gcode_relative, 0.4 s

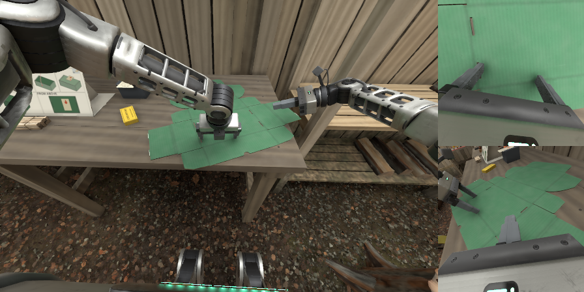R 607 -192 895, 21 89 -41, 97 -23 0, 0. L 495 22 838, 42 3 -91, 8 -100 0, 110. Base. Head 3 48. Camera 118 4 1207, 66 3 -75, 4 -100 0

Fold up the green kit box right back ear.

T1 G91 G1 X8.1 Y-1.3 Z-1.3 A-0.5 B0.5 C-2.8 S0.1
T2 G91 G1 X0.4 Y6.1 Z5.9 A-0.2 B-0.1 C0.4 S110.0
